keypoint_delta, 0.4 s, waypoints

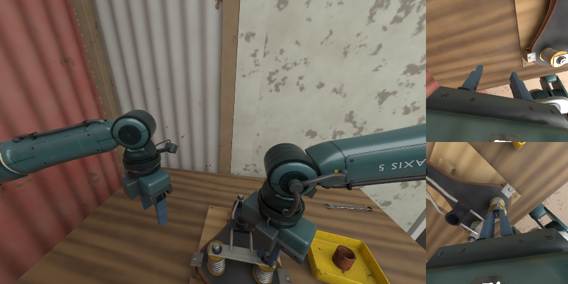R 110 330 186, 0 100 1, 69 1 -72, 12. L -142 294 263, 0 100 1, 77 0 -64, 60. Base. Camera 470, 0 40 92, 100 0 0

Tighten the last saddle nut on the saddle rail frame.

R500499501510500492491500507 L500500500 B500500500
